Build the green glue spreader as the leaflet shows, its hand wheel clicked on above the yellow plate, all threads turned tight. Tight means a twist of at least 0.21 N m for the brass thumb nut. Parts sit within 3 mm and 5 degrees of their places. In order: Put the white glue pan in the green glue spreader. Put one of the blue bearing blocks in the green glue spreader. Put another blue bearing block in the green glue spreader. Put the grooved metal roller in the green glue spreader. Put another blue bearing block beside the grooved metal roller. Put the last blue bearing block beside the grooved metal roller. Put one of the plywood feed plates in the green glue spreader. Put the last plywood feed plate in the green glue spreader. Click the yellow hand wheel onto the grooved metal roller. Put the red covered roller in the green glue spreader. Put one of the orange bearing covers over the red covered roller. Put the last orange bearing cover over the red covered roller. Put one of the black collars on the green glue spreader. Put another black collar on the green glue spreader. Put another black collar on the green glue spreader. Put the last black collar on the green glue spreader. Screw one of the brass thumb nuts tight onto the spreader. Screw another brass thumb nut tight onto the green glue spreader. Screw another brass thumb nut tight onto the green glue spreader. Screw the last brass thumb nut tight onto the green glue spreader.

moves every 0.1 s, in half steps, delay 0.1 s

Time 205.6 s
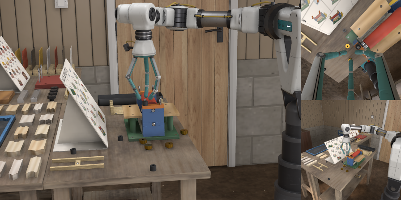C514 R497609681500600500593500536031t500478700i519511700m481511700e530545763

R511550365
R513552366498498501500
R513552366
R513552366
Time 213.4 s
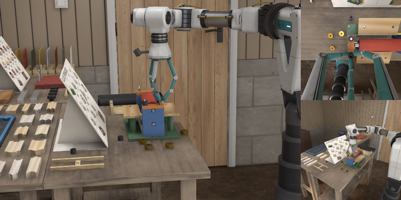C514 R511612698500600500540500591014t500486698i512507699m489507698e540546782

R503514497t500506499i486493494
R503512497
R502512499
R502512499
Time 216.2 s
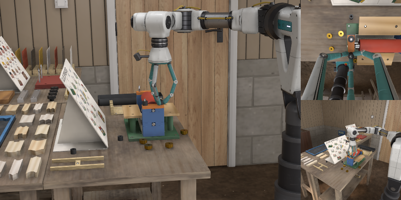C514 R511615698500600500540500591017t500485699i513508699m488507699e540548782

Rm510496497
Rt500503499i494497498m505498499
Rt500499500i500500501m500501500
Ri501501500m499501500
Rt500498500i501501500m499501500
Rt500498500i502501499m498501500
R503498497t500497500i503501500m498501500
hold
Ri500500501
R503484497t500498501i501501501m498501501
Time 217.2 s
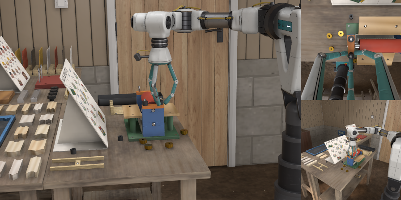C514 R511615698500600500540500591023t500482699i516509699m485509699e540548782

R502460499m497501501
R487440498499508498500
R465428496496516493500
R432444496494524490500i501501500
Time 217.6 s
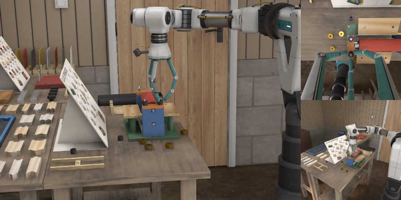C514 R509608698501600499543501590026t500480700i517510699m483510699e540545781

R400474495494526487500
R376500495494526487500
R366516493494526487500
R363530493492528488500
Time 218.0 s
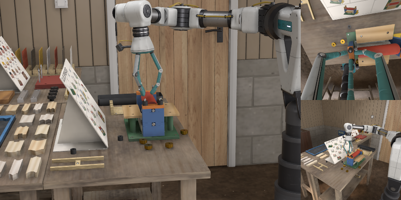C514 R492606697508600495555500583027t500480700i518510699m483510699e535545774

R369544493492530488500
R387568496494532487500
R412594497495532486500
R445616498495530486500
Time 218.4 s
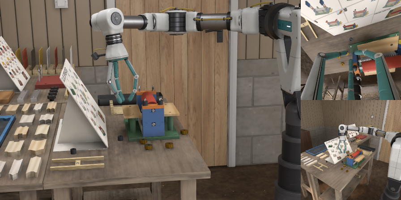C514 R474615696516598489568497573027t500480700i518510699m483510699e530550763

R472626501497528487500
R490618501496524490500
R498598501498518491500
R502572499499512496500
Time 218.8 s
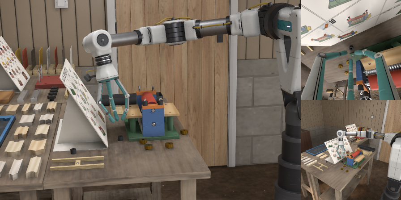C514 R470633696521596484577493564027t500480700i518510699m483510699e529559758

R505550496500508497500
R505530496
R506514498
hold
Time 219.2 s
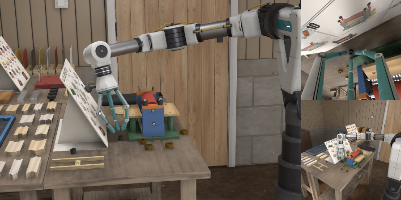C514 R470640696522596484579492561027t500480700i518510699m483510699e529563757

hold
hold
R505512496498500501500
R506526495
R509536492
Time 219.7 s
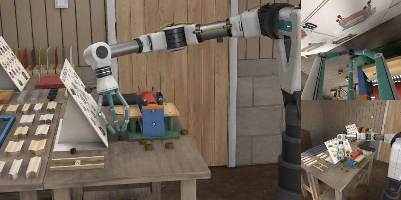C514 R471641696522596483579493561027t500480700i518510699m483510699e530564757

R510536494
R509526492
hold
hold
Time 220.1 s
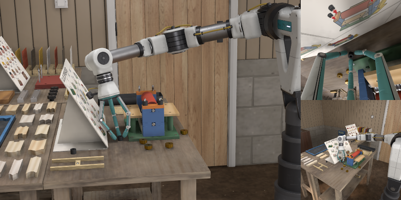C514 R472646695522596483579493561027t500480700i517510699m483510699e530566757

Rt500504500i499499501m502499500
Rt500506500i494496501m504498500
Rt500506500i492495501m504498500
Rt500506499i497497500m504498500
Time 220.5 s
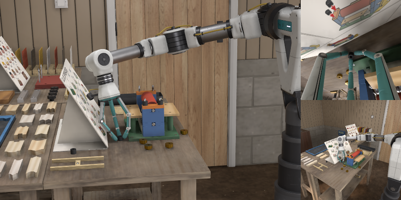C514 R472646695521596483579493561019t500485700i513508699m485508699e530566757

Rt500503499m502499499
Rt500506498i495496498m508496497
Rt500509497i489493496m513493495
Rt500511496i486491495m515491495
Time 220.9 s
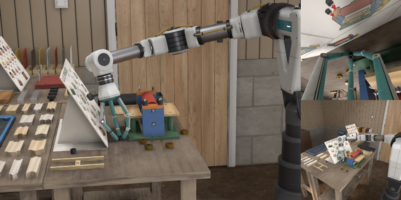C514 R472647695521596483579493561016t500487699i512508699m486508699e530566757

R503498500i487492495
Rt500508497i489494496m512493496
Rt500506498i491495497m510494496
hold
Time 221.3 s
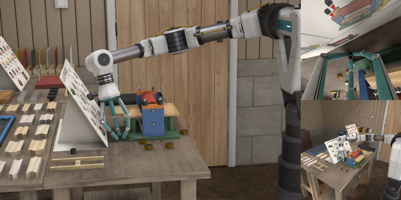C514 R472647695521596483579493561014t500487699i511507699m487508699e530566757

Ri491496497
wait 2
R500476500
R498450501
R497414503
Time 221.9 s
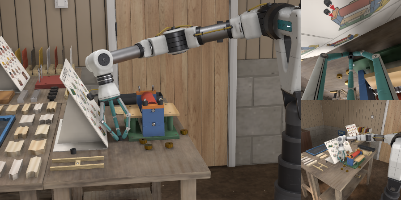C514 R472646695522596483579493561015t500487699i511507699m487508699e530565757

R501388504
R507376520
R516378542
R527398573500502500500e522452571
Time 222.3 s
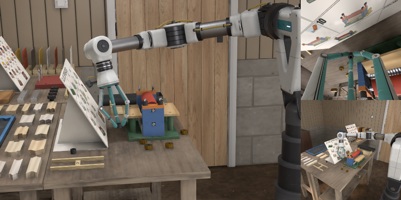C514 R471630697521596483579493561015t500487699i511507699m487508699e530557762

R535420597
R541440616
R542450623
R543456627
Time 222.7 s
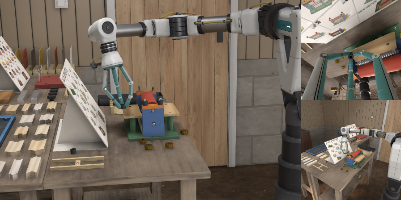C514 R476617711520596483580494560015t500487699i511507699m487508699e537552776

R544456626
R544456626
R544458626
R542460623
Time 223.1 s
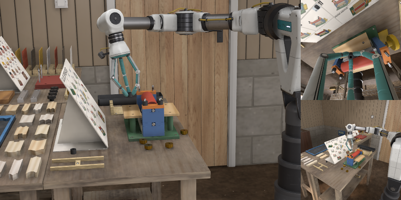C514 R483611731521596482580494560015t500487699i511507699m487508699e546549790

R541462616502502499500
R533468598
R528476577
R520492549
